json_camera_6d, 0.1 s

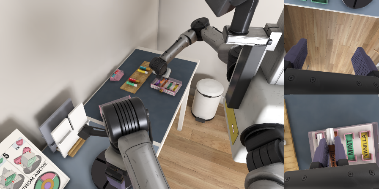R 137 -113 1246, 30 23 92, 87 33 -37, 15. L -33 173 503, 0 73 69, 47 -61 64, 94. Base. Camera 834, -1 -73 -68
{"right": {"position": [0.137, -0.113, 1.246], "rotation": [0.393, -0.914, 0.103, 0.868, 0.332, -0.368], "gripper": 0.015}, "left": {"position": [-0.033, 0.173, 0.503], "rotation": [-0.884, -0.322, 0.338, 0.467, -0.607, 0.644], "gripper": 0.094}, "base": [0.000, 0.000, 0.000]}

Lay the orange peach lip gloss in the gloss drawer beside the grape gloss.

{"right": {"position": [0.140, -0.110, 1.243], "rotation": [0.404, -0.909, 0.099, 0.861, 0.341, -0.378], "gripper": 0.010}, "left": {"position": [-0.033, 0.173, 0.503], "rotation": [-0.884, -0.322, 0.338, 0.467, -0.607, 0.643], "gripper": 0.094}, "base": [0.000, 0.000, 0.000]}
